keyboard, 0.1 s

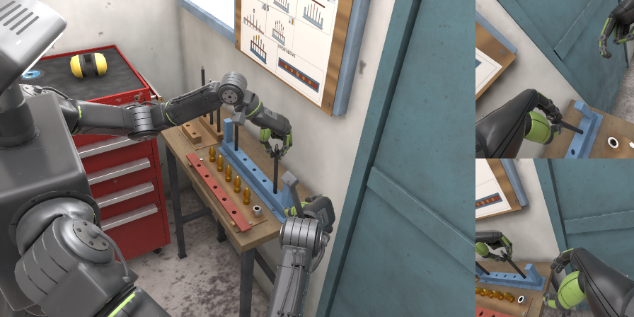R 151 634 638, -30 64 71, 92 -1 40, 46, tips 15 16 124, 24 77 125, 6 77 125, -10 40 66, -21 39 59. L 115 635 845, 9 100 1, -99 9 5, 4, tips 15 -35 124, 23 -55 125, 7 -54 125, -9 -40 58, -21 -39 54. Base. Camera 818, 1 61 79, 100 -1 0

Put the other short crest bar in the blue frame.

L> d2 f5 s1 x4
